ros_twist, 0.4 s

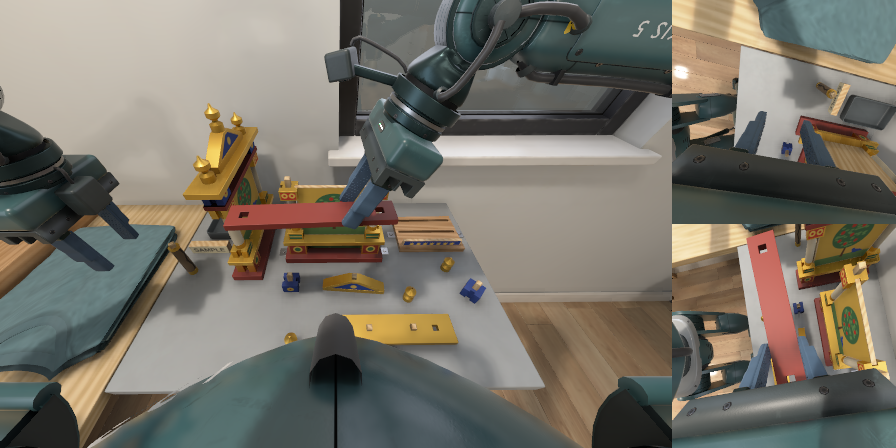R 337 -21 292, -2 44 -90, 100 5 0, 39. L 317 328 231, 0 0 -100, 100 1 0, 48. Base. Head 0 46. Camera 110 0 491, 70 0 -72, 0 -100 0

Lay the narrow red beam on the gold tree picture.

right_twist: {linear: {x: 0.212, y: -0.060, z: 0.065}, angular: {x: 0.00, y: 0.00, z: -0.04}}
right_gripper: {position: 0.029}
left_twist: {linear: {x: 0.000, y: 0.000, z: 0.000}, angular: {x: 0.00, y: 0.00, z: 0.00}}
left_gripper: {position: 0.048}
cmd_vel: {linear: {x: 0.000, y: 0.000}, angular: {z: 0.000}}
head: {pan: 0.00, tilt: 0.00}
